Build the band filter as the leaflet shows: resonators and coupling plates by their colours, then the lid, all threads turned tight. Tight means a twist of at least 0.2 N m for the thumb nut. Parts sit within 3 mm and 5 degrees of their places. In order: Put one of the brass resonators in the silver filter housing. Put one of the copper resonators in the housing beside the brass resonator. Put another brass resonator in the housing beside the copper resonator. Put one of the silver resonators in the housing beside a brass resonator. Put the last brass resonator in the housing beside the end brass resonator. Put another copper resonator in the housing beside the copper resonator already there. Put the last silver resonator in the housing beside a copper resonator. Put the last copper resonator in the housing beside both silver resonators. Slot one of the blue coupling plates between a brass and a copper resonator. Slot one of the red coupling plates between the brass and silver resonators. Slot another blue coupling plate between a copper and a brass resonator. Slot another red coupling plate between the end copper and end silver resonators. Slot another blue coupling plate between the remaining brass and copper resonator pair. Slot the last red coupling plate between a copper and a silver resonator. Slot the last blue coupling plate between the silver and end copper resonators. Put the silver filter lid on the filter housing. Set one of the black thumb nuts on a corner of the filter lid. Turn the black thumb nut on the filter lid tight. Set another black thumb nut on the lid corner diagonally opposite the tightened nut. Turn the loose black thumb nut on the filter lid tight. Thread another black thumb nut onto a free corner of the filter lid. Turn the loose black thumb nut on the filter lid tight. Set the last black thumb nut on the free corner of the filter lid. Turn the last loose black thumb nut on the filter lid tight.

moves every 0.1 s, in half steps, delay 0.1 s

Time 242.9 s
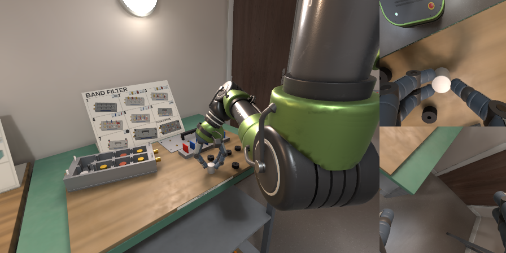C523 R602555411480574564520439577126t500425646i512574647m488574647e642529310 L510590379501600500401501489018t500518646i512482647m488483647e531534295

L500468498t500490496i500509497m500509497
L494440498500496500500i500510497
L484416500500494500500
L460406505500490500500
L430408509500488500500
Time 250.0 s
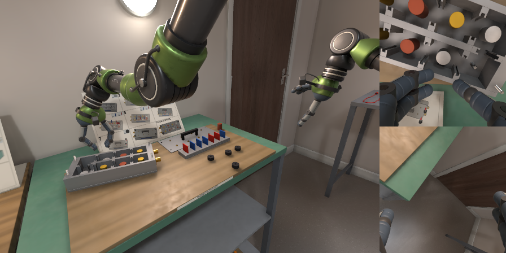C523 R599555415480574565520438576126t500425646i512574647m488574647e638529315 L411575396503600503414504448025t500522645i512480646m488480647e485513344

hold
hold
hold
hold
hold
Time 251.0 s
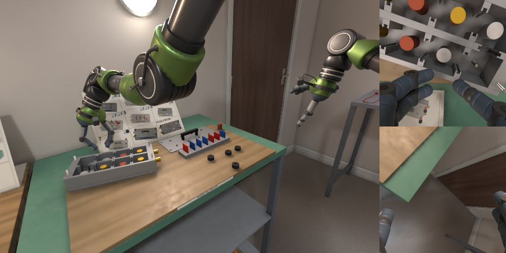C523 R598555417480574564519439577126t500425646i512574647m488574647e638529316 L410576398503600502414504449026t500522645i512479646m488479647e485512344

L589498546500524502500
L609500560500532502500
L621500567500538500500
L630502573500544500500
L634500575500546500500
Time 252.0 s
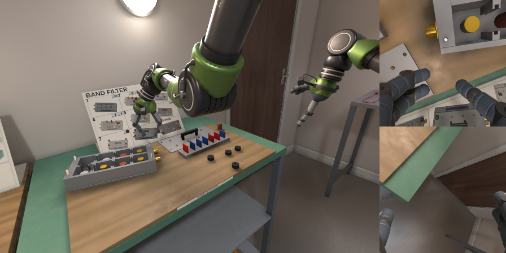C523 R598555417480574564520439576126t500425646i512574647m488574647e638529316 L451576422502600500400502493033t500526645i512475647m488475647e506521345

L636502575502552502500
L634502575502552502500
L634502573502552500500
L634500575502552500500
L634500575502552500500
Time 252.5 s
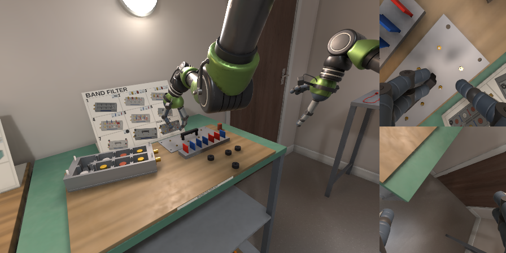C523 R598555417480574564520439576126t500425646i512574647m488574647e638529316 L480577439501600499405501532033t500526645i512475647m488475647e516520349

L634500575502550500500
L634502575500548500500
L634502575500546500500
L632502573502544500500
L623500567502540500500
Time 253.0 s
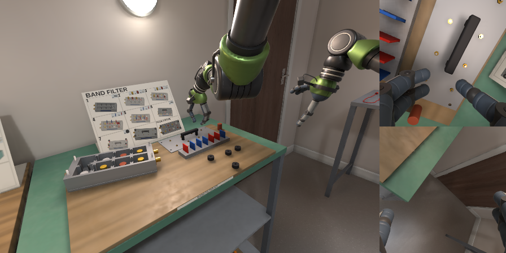C523 R598555417480574564520439576126t500425646i512574647m488574647e638529316 L506578454500600499422501562033t500526645i512475647m488475647e524515358

L613500562502536500500
L595498552502530500500
L575498540502522500500
L549498525502514498500
hold
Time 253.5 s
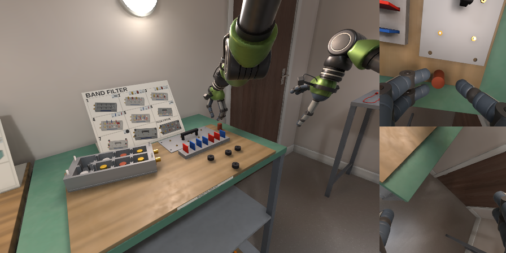C523 R598555417480574564520439577126t500425646i512574647m488574647e638529316 L528578467499600499439500579033t500526645i512475647m488475647e532506369

hold
hold
L500498496500500500500
hold
hold
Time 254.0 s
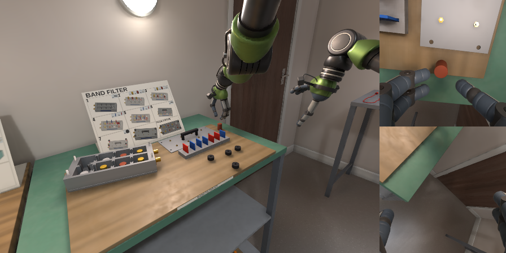C523 R598555417480574564520439577126t500425646i512574647m488574647e638529316 L531578469500600500441500581033t500526645i512475647m488475647e534504370

hold
hold
hold
L496498496
hold
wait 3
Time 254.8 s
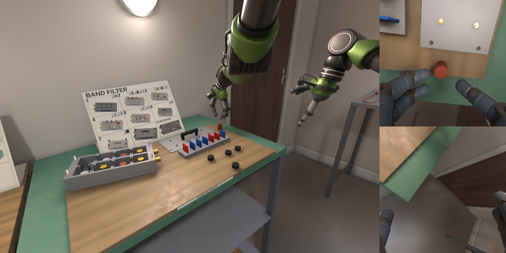C523 R598555417480574564520439577126t500425646i512574647m488574647e638529316 L531578469500600500441500581033t500526645i512475647m488475647e533504370

L500518496
L502538494
L502548494502500500500
L502544496
L502536498
L500528498
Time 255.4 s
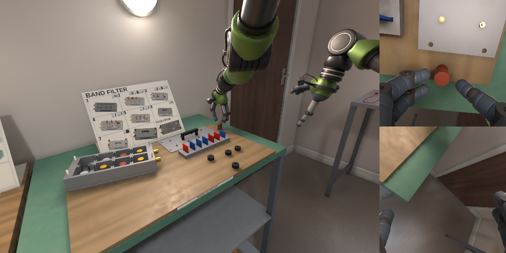C523 R598555417480574564520439577126t500425646i512574647m488574647e638529316 L531585468500600500441500581033t500526645i512475647m488475647e534502372

L500518496
hold
hold
hold
hold
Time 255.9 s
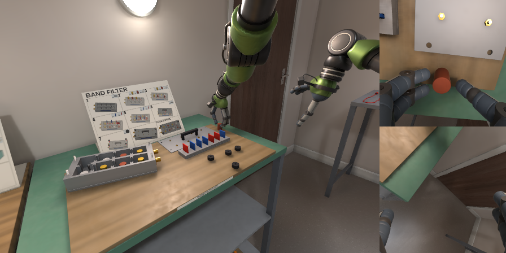C523 R598555417480574564520439577126t500425646i512574647m488574647e638529316 L531589468500600500441500581033t500526645i512475647m488475647e534499375

Lt500496500i500505500m500505500
hold
Lt500496500i500505500m500505500
Lt500496500i500505500m500505500
Lt500496500i500505500m500505500
Lt500496500i500505500m500505500
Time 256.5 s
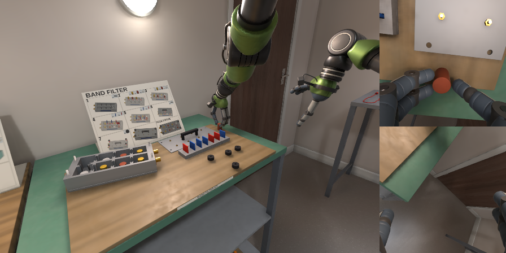C523 R598555417480574564520439577126t500425646i512574647m488574647e638529316 L531589468500600500441500581022t500520645i512481647m488482647e534499375

Lt500496500i500505500m500505500
Lt500501500i500505500m500501500
Lt500498499i500502499m500502499
Lt500493498i500504498m500505498
Lt500489496i500506497m500508497
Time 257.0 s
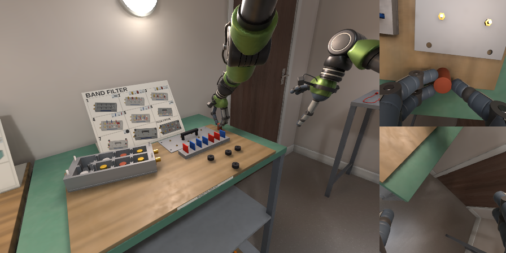C523 R598555417480574564520439577126t500425646i512574647m488574647e638529316 L531589468500600500441500581017t500519645i512485647m488484647e534499375

Lt500489496
L500488498i500508497m500509497
L498468498
L492442494500498500500
L482420486500494500500
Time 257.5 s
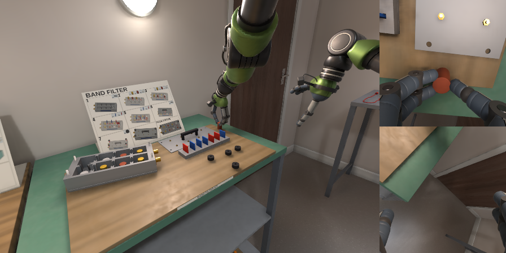C523 R598555417480574564520439577126t500425646i512574647m488574647e638529316 L531588469500600500441500581015t500517645i512485646m488485647e534500374

L461412471500492500500
L433418453500488500500
L407438438500488500500
L389462430500486500500
L378480425498486500500
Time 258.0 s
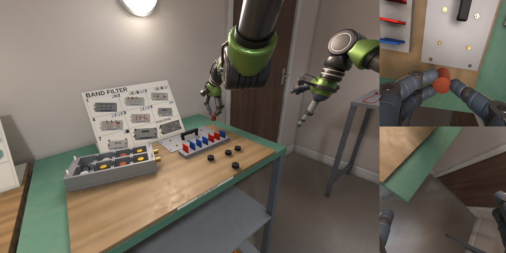C523 R598555417480574564520439577126t500425646i512574647m488574647e638529316 L520572462500600501436499577015t500517645i512485646m488485647e530511363

L374492423498484500500
L374496423498484500500
L376498423500484500500
L376498423500484500500
L376498421500482500500
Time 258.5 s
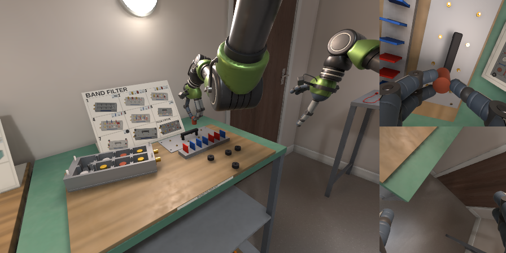C523 R598555417480574564520439577126t500425646i512574647m488574647e638529316 L496571447500600500428500569015t500517645i512485646m488485647e521520350

L374498421500482502500
L374498421500482502500
L374498423500482502500
L376498423500482500500
L376498423498482500500
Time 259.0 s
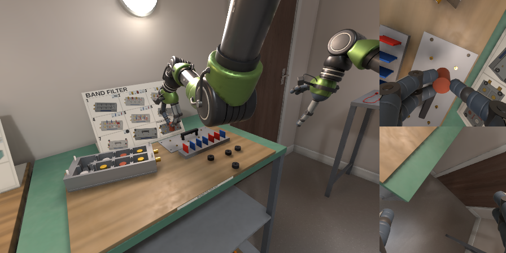C523 R598555417480574564520439577126t500425646i512574647m488574647e638529316 L471571432500600501420500560015t500517645i512485646m488485647e514525340

L376498423498484500500
L376498423500484500500
L374498423500484502500
L376496423500482502500
L376496423500482502500
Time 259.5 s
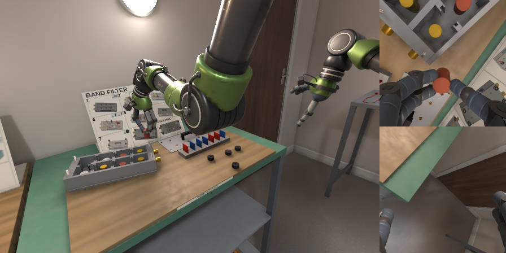C523 R598555417480574564520439577126t500425646i512574647m488574647e638529316 L446571416501600500414500550015t500517645i512485646m488485647e507526335

L376496423500484502500
L376498423500484500500
L376498423500484500500
L376498423500486500500
L382498426500486502500
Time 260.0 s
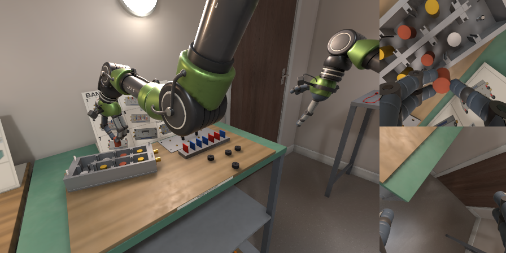C523 R598555417480574564519439576126t500425646i512574647m488574647e638529316 L421571401501600500408501540015t500517645i512485646m488485647e498524332

L393502432500488502500
L409506442500490502500
L427514452500492502500
L451514467
L474510481
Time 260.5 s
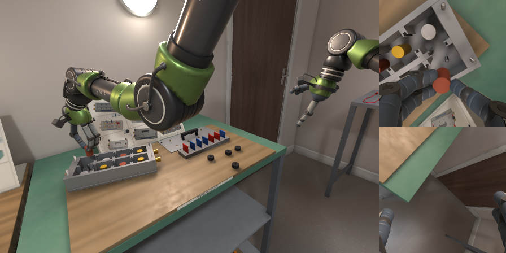C523 R598555417480574564519439576126t500425646i512574647m488574647e638529316 L401573389500600500406500533015t500517645i512485646m488485647e488520331

L490502490500498500500
hold
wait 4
L504496500
L506496502
hold
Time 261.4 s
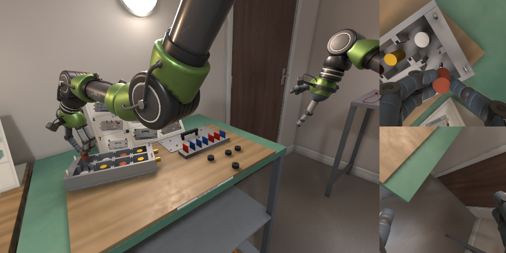C523 R598555417480574564519439576126t500425646i512574647m488574647e638529316 L399574387500600500405500532015t500517645i512485646m488485647e486519331

hold
hold
hold
L504516496498500498500
L504536494498500496500
L504546494
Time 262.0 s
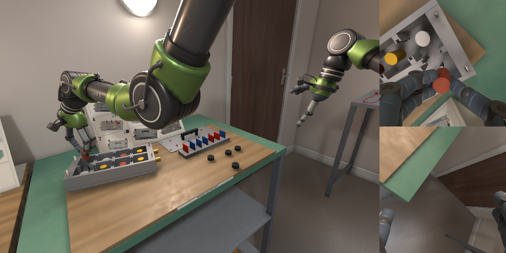C523 R598555417480574564519439576126t500425646i512574647m488574647e638529316 L399575388501600500405501532015t500517645i512485646m488485647e486519331

L502542496
L502528498
hold
hold
hold
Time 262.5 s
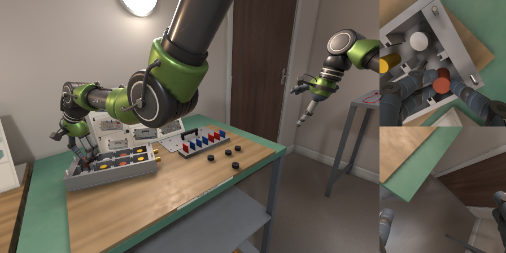C523 R598555417480574564519439576126t500425646i512574647m488574647e638529316 L399582387502600499405502532015t500517645i512485646m488485647e485519332

hold
Lt500496499i500504499m500505499
Lt500501500i500501500m500501500
Lt500502500i500498500m500499500
Lt500502500i500497500m500497500
Lt500502500
Lt500501500i500496500m500496500
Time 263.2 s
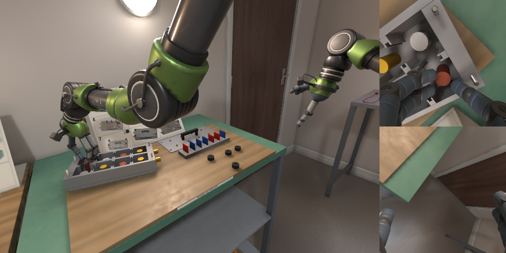C523 R598555417480574564519439576126t500425646i512574647m488574647e638529316 L399582387502600499405502532019t500520645i512483647m488483647e485519332

hold
hold
L502488500t500501501
L502468500
L516450502500496498500
L538438507502490498500
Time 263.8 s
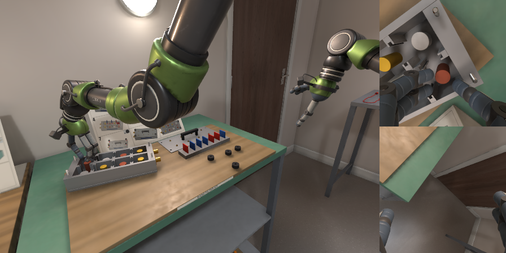C523 R598555417480574564519439576126t500425646i512574647m488574647e638529316 L399580387502600499405502532024t500521646i512480647m488480647e485519332

L570444517502482498500
L601458526504474498500
L623472531504468498500
L637486533504464498500
L641492535506462498500
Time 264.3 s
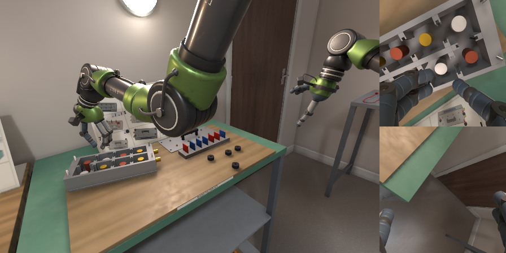C523 R598555417480574564519439576126t500425646i512574647m488574647e638529316 L415571392503600502402503518025t500522646i512480647m488480647e493523330

L643496535506460498500
L643498535506458498500
L643498535506458496500
L643498535506458498500
L643498535506458498500
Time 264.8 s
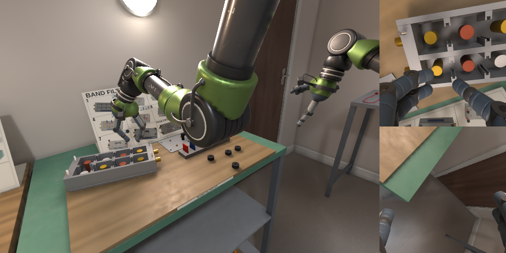C523 R598555417480574564520439576126t500425646i512574647m488574647e638529316 L441570399503600506400504493025t500522646i512480647m488480647e507528328

L643498535506458498500
L643498535506458498500
L641498535506460500500
L641500535506462500500
L635502533506466500500
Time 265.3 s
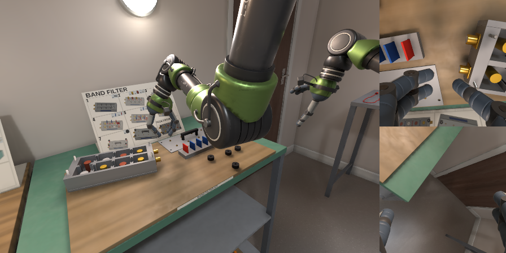C523 R598555417480574564520439576126t500425646i512574647m488574647e638529316 L472570407501599512407505463025t500522646i512480647m488480647e517530327

L625506531504468500500
L605514526504474500500
L580524518502480500500
L552526511502486498500
L528518505
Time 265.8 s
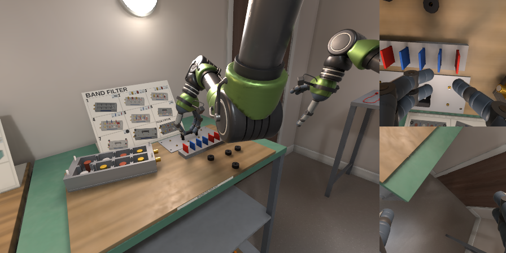C523 R598555417480574564520439576126t500425646i512574647m488574647e638529316 L492572413497599514416505447025t500522646i512480647m488480647e522530330

hold
hold
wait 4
L498500498
hold
hold
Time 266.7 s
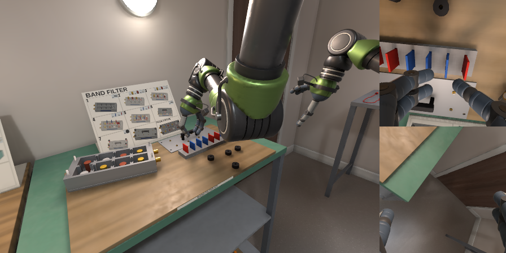C523 R598555417480574564520439577126t500425646i512574647m488574647e638529316 L495575414498599515417507444025t500522646i512480647m488480647e523529331

hold
L500520496t500495500i500504500m500505500
L498540496500500502500t500494500i500505500m500506500
L498552496i500505500
L498548498t500496498i500503499m500504499
L500538498t500499500i500502500m500501500
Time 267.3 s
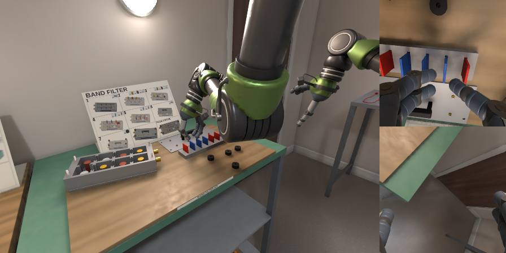C523 R598555417480574564520439577126t500425646i512574647m488574647e638529316 L495580414497599514417506444015t500516646i512484647m488485647e523530330

L500530498i500501500
L502520498
hold
hold
hold
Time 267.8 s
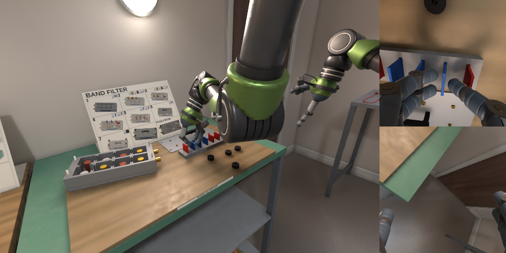C523 R598555417480574564520439577126t500425646i512574647m488574647e638529316 L495586414497599515417506444013t500516646i512486646m488485647e523530330

hold
Lt500494499i500505500m500506499
hold
Lt500494500i500505500m500506500
Lt500496500i500505500m500505500
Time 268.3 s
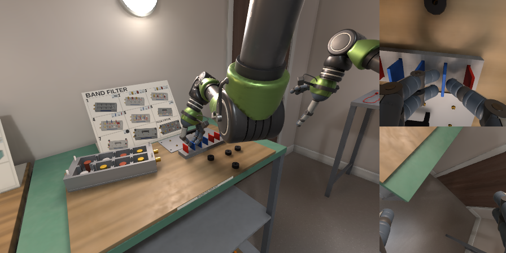C523 R598555417480574564520439577126t500425646i512574647m488574647e638529316 L495586414497599515417506444006t500512645i512488647m488489646e523530330

Lt500498500i500505500m500505500
Lt500497499i500503499m500503499
Lt500488494i500508496m500508496
Lt500481490i500513493m500513493
L500488498t500479488i500515492m500515492
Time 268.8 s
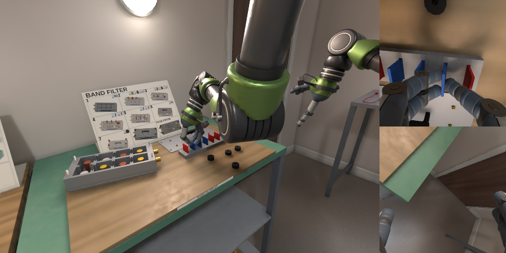C523 R598555417480574564520439576126t500425646i512574647m488574647e638529316 L495586414497599515417506444001t500510646i512492647m488492647e523530330

L500468498t500480489
L496440496502502500500
L490416492t500481490m500515493
L468410481504508502500
L435420461506512502500
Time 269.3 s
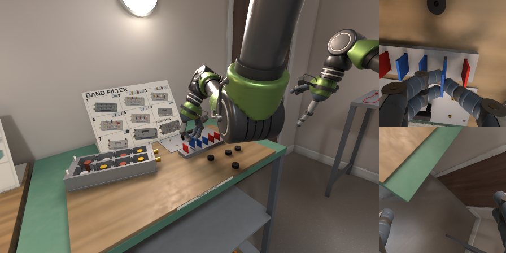C523 R598555417480574564520439577126t500425646i512574647m488574647e638529316 L495579413497599515417506445000t500508644i512492646m488493646e523530329

L403442442508516502500
L383466430508518502500
L372484425510520502500
L370494423510522504500
L370498423510522504500
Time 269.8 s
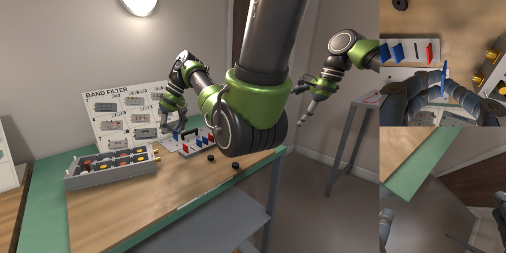C523 R598555417480574564520439577126t500425646i512574647m488574647e638529316 L477568404498598521412508454000t500508644i512492646m488493646e520532321

L370498423510520504500
L374502427510518504500
L385506430508516502500
L403516442508514502500
L425526456506512502500
